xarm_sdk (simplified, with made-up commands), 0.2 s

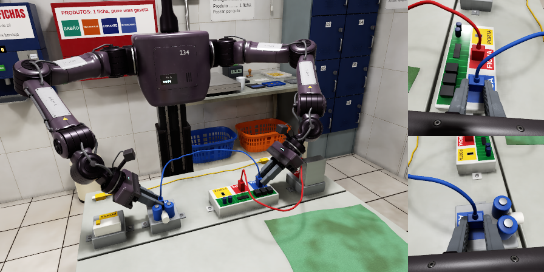R 536 -161 57, 2 76 -65, 100 0 3, 21. L 530 164 58, 1 -76 -65, -100 -2 0, 21. Base. Camera 1199 -200 520, -89 24 -39, 28 96 -5
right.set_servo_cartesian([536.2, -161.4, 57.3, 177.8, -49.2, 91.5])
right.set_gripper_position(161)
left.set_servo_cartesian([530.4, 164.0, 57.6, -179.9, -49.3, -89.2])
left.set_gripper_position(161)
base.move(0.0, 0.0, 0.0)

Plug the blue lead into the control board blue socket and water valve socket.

right.set_servo_cartesian([536.3, -161.7, 60.0, 177.8, -48.7, 91.3])
right.set_gripper_position(0)
left.set_servo_cartesian([531.8, 164.4, 59.1, -179.7, -48.7, -89.1])
left.set_gripper_position(0)
